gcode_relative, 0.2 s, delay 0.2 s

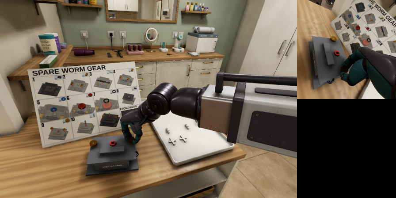R 349 546 909, -1 -1 -100, 59 81 -1, 17, tips 14 29 122, 24 61 123, 6 61 123, -8 28 68, -16 30 59. Base. Camera -37 476 1297, 87 3 -50, 6 -100 4

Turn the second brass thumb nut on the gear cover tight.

G91 G1 X0.3 Y-0.3 Z-0.7 A0.2 B-0.2 C-22.2 S2.4
M100 (index) -0.3 -0.5 -1.1
M100 (ring) 0.1 0.3 -1.3
M100 (little) -0.7 1.0 -0.6
